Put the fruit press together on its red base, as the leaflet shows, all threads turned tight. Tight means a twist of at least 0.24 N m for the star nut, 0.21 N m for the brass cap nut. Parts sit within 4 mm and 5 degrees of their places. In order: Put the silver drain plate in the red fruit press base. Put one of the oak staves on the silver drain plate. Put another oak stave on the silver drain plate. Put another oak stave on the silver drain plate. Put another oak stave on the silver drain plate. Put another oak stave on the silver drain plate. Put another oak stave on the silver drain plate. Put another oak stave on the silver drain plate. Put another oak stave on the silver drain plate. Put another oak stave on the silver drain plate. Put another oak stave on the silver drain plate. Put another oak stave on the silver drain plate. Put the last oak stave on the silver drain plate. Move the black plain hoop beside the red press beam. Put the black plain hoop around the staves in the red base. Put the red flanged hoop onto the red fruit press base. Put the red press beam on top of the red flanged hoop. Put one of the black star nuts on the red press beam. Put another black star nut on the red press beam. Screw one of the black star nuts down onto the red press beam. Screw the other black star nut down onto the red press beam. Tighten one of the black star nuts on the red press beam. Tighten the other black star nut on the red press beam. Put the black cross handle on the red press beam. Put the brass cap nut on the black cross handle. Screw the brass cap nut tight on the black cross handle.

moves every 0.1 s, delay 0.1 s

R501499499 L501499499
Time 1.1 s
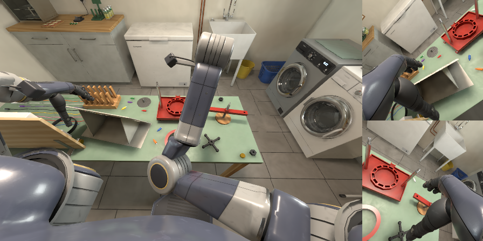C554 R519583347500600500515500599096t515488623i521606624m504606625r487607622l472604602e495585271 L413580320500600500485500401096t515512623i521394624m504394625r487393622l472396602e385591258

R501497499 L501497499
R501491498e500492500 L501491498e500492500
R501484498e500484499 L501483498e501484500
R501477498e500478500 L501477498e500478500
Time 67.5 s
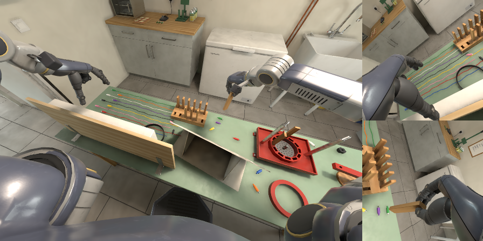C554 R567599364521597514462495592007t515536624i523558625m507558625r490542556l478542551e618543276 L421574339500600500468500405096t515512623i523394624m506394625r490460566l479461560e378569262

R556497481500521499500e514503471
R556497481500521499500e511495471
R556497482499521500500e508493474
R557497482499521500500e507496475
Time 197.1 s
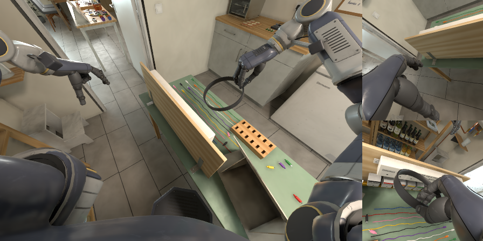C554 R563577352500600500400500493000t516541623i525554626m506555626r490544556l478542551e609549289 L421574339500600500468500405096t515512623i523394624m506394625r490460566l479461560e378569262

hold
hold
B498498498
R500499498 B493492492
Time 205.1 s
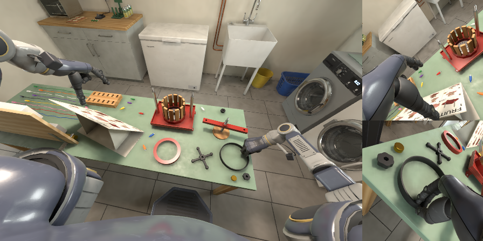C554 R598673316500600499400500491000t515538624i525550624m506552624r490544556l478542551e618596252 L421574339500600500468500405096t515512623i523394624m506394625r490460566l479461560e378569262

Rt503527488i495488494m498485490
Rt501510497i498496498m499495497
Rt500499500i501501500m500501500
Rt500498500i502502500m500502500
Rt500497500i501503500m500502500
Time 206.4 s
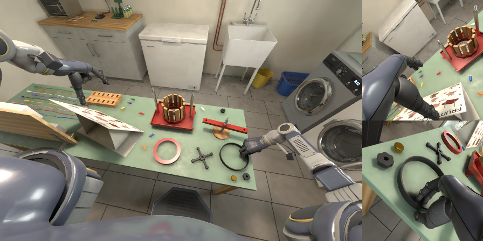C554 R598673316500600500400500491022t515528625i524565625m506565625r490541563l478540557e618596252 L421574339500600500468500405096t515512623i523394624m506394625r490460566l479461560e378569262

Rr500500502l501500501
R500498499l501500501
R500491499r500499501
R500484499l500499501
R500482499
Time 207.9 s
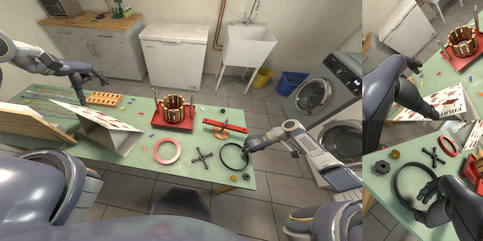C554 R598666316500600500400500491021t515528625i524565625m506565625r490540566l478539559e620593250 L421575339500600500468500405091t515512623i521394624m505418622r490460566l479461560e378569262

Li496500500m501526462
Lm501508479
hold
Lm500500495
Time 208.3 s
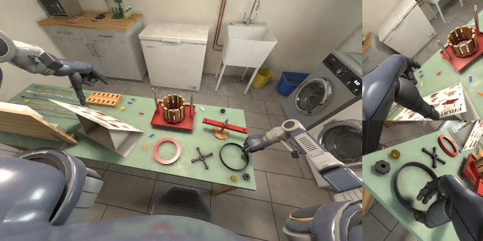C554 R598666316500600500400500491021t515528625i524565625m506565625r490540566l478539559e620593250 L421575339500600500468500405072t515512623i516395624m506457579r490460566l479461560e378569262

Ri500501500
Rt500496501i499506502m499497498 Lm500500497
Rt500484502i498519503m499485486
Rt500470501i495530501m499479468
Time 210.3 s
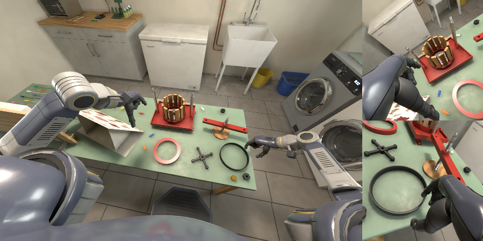C554 R600662316474595481436498577034t515512624i515579626m506544574r490540566l478539559e619597236 L460599331515599497479500402072t515512623i515394624m506457574r490460566l479461560e382580272

R505496497494533510500t501512499i501487498m500500497r500501498l500501498e491508471 L547530488499495494500
R505498497495532509500t500501500i500501500m500499500r499500500l501500500e490508472 L547530489500496494500
R503507498496525507500m500500501r500500501 L546530489500496495500
R501515498498516505500r500500501l500500501 L546530489500496495500
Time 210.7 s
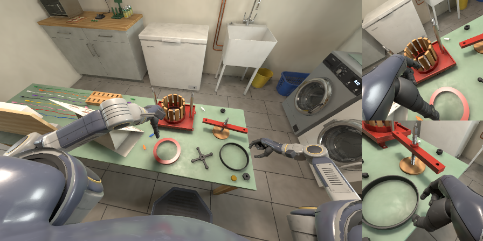C554 R602662316454588491479499598026t516518624i516575625m506543573r490540565l479539559e616600224 L481613326523597497485500401072t515512623i515394624m506457574r490460566l479461560e391588285

R501512499499507502500l500500501 L546531490500496494500
R500504499t500499500 L546531490500496494500t500496501i500509502
R499500499500500500500 L546530489500495494500t500488502i500517502e541527513
L546530488500495495500t500489501i500516501e541525510
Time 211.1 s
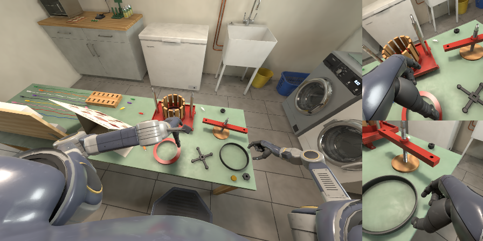C554 R602666315450587494489500599032t515515624i515579626m506544574r490540566l479539560e612604221 L502627322531595498491500400066t515510624i515400625m506457574r490460566l479461560e407601295

L546530489500496495500t500488500i500511500e541525504
L546530489500496494500t500490500i500510500e540524499
L546530489500496494500t500489500i500504500e539522496
L546530489500496494500t500490500i500504500e539519494
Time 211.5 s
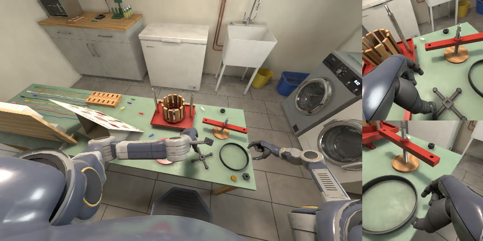C554 R602666315450587494489500599032t515515624i515579626m506544574r490540566l479539560e612604221 L523640317538592499498500400042t515494625i516417626m506457574r490460566l479461560e425612297

L546530490500496494500t500498500i500504500e539517493
L545531490500495494500t501487499i501518498m500500498r500500498l500500498e539514492
L545531490501495494500t500501500i500501500m501500500r499500500l501500500e539509493
L542530491501496494500t501484498i501511498m500500499r500500499l500500499e537505495
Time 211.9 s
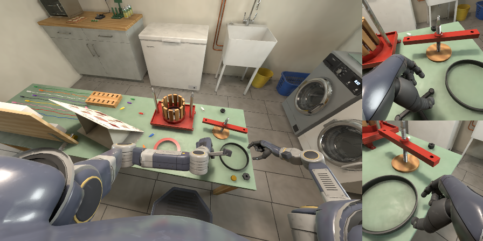C554 R602666315450587494489500599032t515515624i515579626m506544574r490540566l479539560e612604221 L544654313545589502504500400026t516483624i516429625m506457573r490460565l478461559e443620295

L528528495t499503500i499492500m500500501r500500501l500500501
L513524498500499497500
L504513501500499498500
Lt500503500
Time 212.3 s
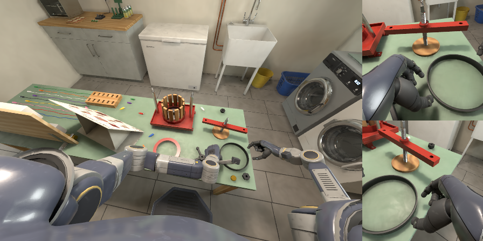C554 R602666316450587494489500599032t515515624i515579626m506544574r490540566l479539560e612604221 L555666310549587504507500400029t515484624i515422625m506457574r490460566l478461559e453622292

hold
L499499500
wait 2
L498499500
R498498499
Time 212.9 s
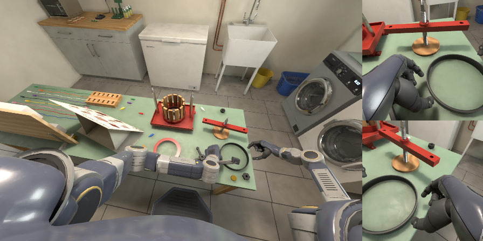C554 R602666316450587494489500599032t515515624i515579626m506544574r490540566l479539560e612604221 L555666311550587504507500400031t515485624i515421625m506457574r490460566l478461560e454622292

hold
hold
hold
R499508500 L499507501
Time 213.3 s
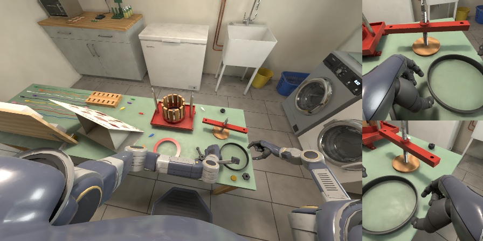C554 R602666315450587494489500599032t515515624i515579626m506544574r490540566l479539560e612604221 L555666311550587504507500400031t515485624i515421625m506457574r490460566l478461560e454622292

R499516501 L499515502500499500500
R499518501 L499517501e501501499
R498515500 L499515500e501500500
R495508499 L503508500
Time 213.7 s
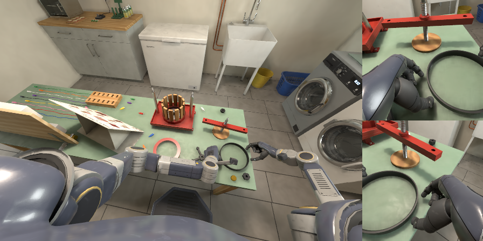C554 R602672316450586494489500599032t515515624i515579626m506544574r490540566l479539560e610606223 L555672312550587504508500400031t515485624i515421625m506457574r490460566l478461560e454622291

R491502498 L507502499
R490500498 L508499500
R490499499 L508499501
R492499499500500500500e501498499
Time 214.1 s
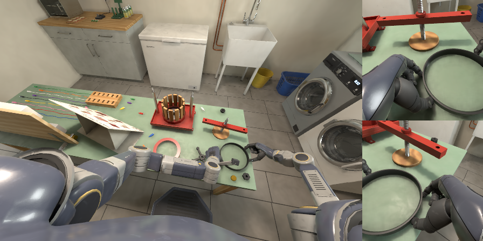C554 R599674316451587495490500599032t514515624i515579626m506544574r490540566l479539560e609608222 L558674312549587504508500400032t514486624i514421625m506457574r490460566l478461560e457622292

Li501500501
L503500499t504499501
R493497499t504500500 L503497499i502501501
R493484499i502499500 L503484499t505499500
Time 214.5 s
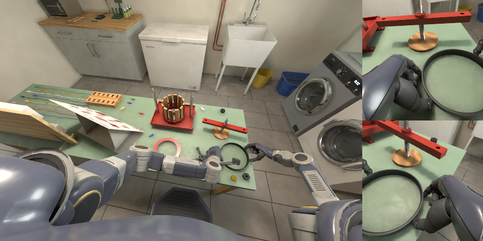C554 R599674316451587495490500600032t513515624i514580625m506544574r490540566l479539560e610607222 L559674312549587504509500400033t512486624i513419625m506457574r490460566l478461560e458622292

R494467499 L503467499t506499500i503502500e501495508
R494451499t505500501 L502450499e502491513
R493441499i503498500 L502440499t507498500i503502500e506489516
R493437499t506500500 L502436499e510486517
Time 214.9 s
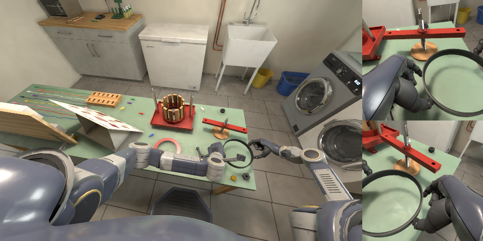C554 R599658316451587495490500600033t513514624i514580625m506544574r490540566l479539560e612602218 L558658312549587505509500400033t513487624i514420625m506457574r490460566l478461560e458620295

R493437499t506500500i503498500 L502436499t507498500e514484518
R492437499t506500500 L502436499i502503500e518481519
R492437499e514471500 L502436499e521478519
R492437499t506501500e513469502 L503436499t507497500e523475518
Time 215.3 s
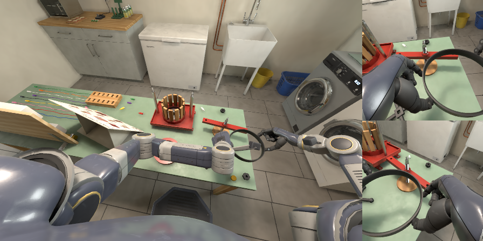C554 R599631316452587495491500600033t514514624i515580625m506544574r490540566l479539560e619590215 L558631312549587505509500400033t513487624i515420625m506457574r490460566l478461560e463613302

R492437499e512470503 L503436498t508497500e525472517
R492437499i503497501e511470505 L502436498e527470516
R492440498t507501501e510471506 L502439498t508496500e526469514
R492452498e507476506 L502451499t508496501e521473510
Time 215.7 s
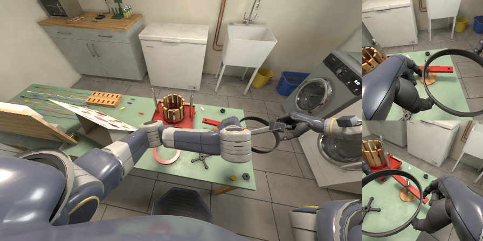C554 R599604316452587495491500600033t514514624i515580625m506544574r490540566l479539560e624576216 L558604312549587504509500400033t514487624i515420625m506457574r490460566l478461560e473602309

R492465498e505483506 L502465499e515480506
R492481499 L503481499i502504500
R492493499t507502500 Lt506497500i502503500
Lt503492499i501507500m500500499r500500499l501500499
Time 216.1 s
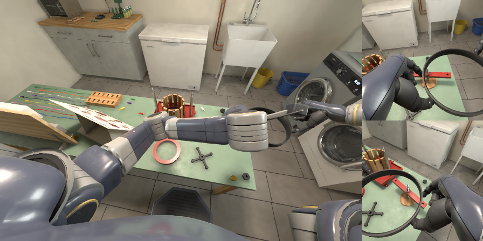C554 R599592316451587495491500600033t514513625i515580626m506544574r490540566l479539560e626568217 L558592312549587504509500400033t514487625i515420625m506457574r490460566l478461560e480593313

Ri502497500 Lt502487498i501513499m500500497r500500497l501500497
L502498498t503484498i502516498
R492499498t507502499 Lt504488499i503513499m500500497r500500497l501500497 B501500507
R492499498 Lt505494499i503508499m500500497r500500497 B504499520
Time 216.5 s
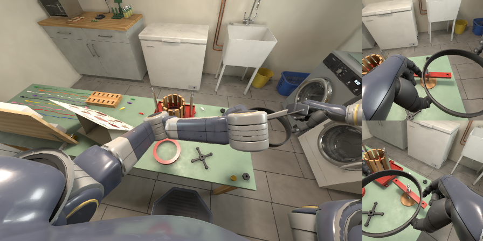C554 R599592316451587495490500600033t514513625i515579626m506544574r490540566l479539560e626568217 L558592312549587504509500400027t510482624i513423625m506457571r490460563l479461557e480593313

Rt507503500 Lt505497500i502505500m500500497l500500498 B507499535
Rt507504500i502498499 Lt505499500i502504500m500500497r500499497l500500498 B509498547
Lt505499501i502502500m500499498r500499499l500499499 B511498558
Rt508504500 Lt505500501i502502500m500499500 B512498566
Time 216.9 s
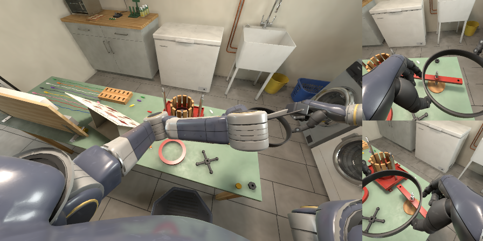C554 R599592316451587495490500600033t515513624i515579625m506544574r490540566l479539560e626568214 L558592312549587504509500400029t510483624i513422625m506457567r490459560l479460554e481593313

Li502501500m500500502r500500502l500500501 B513499570
Rt508505500i502497501 Lt505500500m500500503l500500502 B514498572
Lt505501500m500500503r500500502l500501502 B514498572
Li502501500r500500502l500500502 B513498568
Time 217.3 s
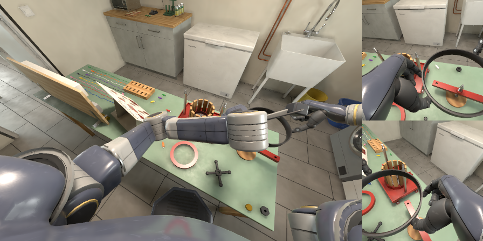C554 R599592316451587495490500600033t515514624i515580625m506544574r490540566l479539560e626568213 L558592312549587504509500400029t510483624i513421625m506456569r490459561l479460556e482593312

Lm500500502r500500502 B511499561
B509499552
Lr500500501l501501501 B507499540
Rt508505500 Lt505501501m500500501 B505499526
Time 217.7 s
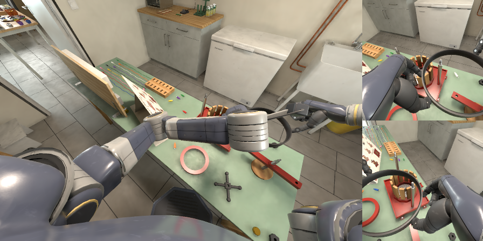C554 R599592316451587495490500600033t515514624i515580625m506544574r490540566l479539560e626568214 L558592312549587504509500400030t510484624i513421625m506456572r490459563l478460557e481593312

Lr500500501 B502499512
hold
hold
hold
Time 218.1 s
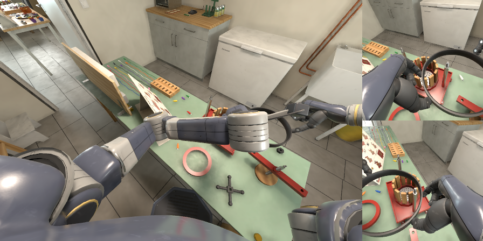C554 R599592316451587495490500600033t515514624i515580626m506544574r490540566l479539560e626568217 L558592312549587504509500400031t510484624i513420625m506456572r490459564l479461558e480593312

Ri501496500 Ll500500501
Lm500500501
hold
hold
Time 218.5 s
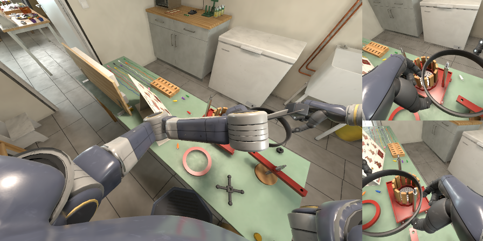C554 R599592316451587495490500600033t515514624i515580625m506544574r490540566l479539560e626568217 L558592312549587504509500400031t510484624i513420625m506456573r490459565l479461559e480593312

Ri502496500
hold
R493499500 L502499500
R489499511500498501500 L498498509500500499500
R484498526500496501500 L493498522500498499500
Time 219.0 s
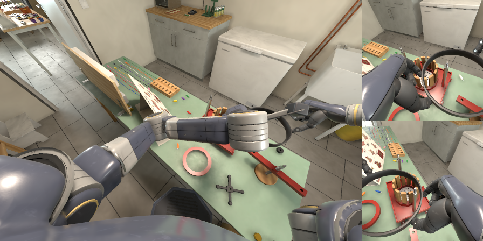C554 R599592316451587495490500600033t515514624i515580625m506544574r490540566l479539560e626568218 L558592312549587504509500400031t510484624i513420625m506456573r490459565l479461559e480593313

R480499540499495501500t509506501 L489499533500496499500
R477501547499494501500t509506500e506493553 L487501540500496499500
R477506549500494500500e502494553 L487506541501496499500
R477511547501495500500i501495500e497502552 L487512539501495498500
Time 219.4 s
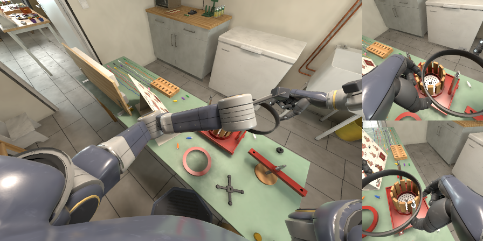C554 R594592331451587491484501599033t515514625i515580626m506544574r490540566l479539560e629566235 L553592326548587506515499401031t510484624i513420625m506456573r490459565l479461559e473594315

R477518543501495501500t508506500e493507550 L488518536501495499500
R479524541500495501500 L489523534501496499500
R481531536500496500500i502495499 L491531530501497499500e479514495
R482537529500497500500t508506499 L493537525501497499500e480516492
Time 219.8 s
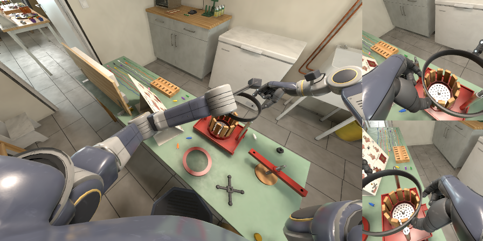C554 R587600351452587488476500597032t515514625i515579626m506544574r490540566l479539560e627568256 L548600342548587510522499402031t510484624i513420625m506456573r490459565l479461559e463599314

R486542519500497500500 L495542516e484519488
R489545510 L498544508e487520485
R491540503t507506499 L501540503501500499500e491517486
R492532499i501495500 L502531499e494513489
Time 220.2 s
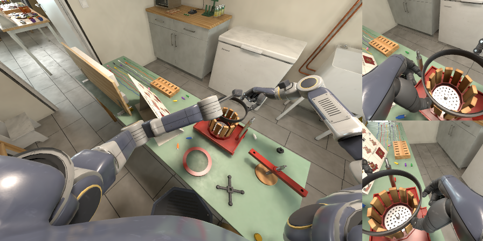C554 R584618360452587486473501596032t516514624i515579625m506544574r490540566l479539560e622576265 L545618350548587512525499403031t510484624i513420625m506456573r490459565l479461559e456607309

R492519498 L502518498
Rt506506500 L502506498
L502500499
R493499498
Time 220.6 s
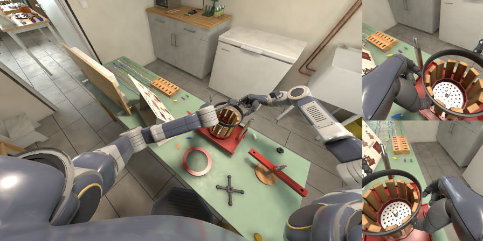C554 R584627361453587486473500596033t515514624i515579625m506544574r490540566l479539560e620581266 L544627351548587512525500403031t510484624i513420625m506456573r490459565l479461559e453610306

hold
R493502498500499502500i502495501 L502500499500501500500
R493506499499499502500 L502503499
R493508499 L502506499500500500500
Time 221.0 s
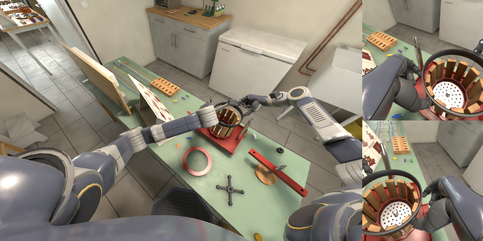C554 R584628361452587486473500596032t516514624i515579626m506544574r490540566l479539560e620582266 L544628351547587512525499403031t510484624i513420625m506456573r490459565l479461559e454610306

R492509498 L502508499
R492514498 L502513499
R493520498i501495499 L502520498
R493525498e492512504 L502525498
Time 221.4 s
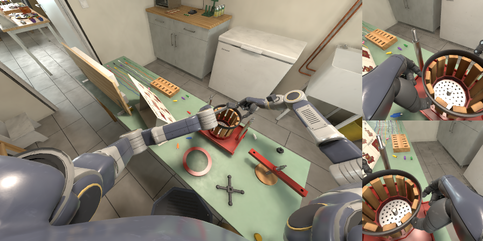C554 R584634361452586486473501596032t515515624i515579626m506544574r490540566l479539560e619584266 L544633351547588512526499403031t510485624i513420625m506456573r490459565l479461559e453612305

R493527498e492511504 L502526499
R493527498t506506500e492512504 L502526499
R493527498e491513505 L502525499
R493526498 L502525499
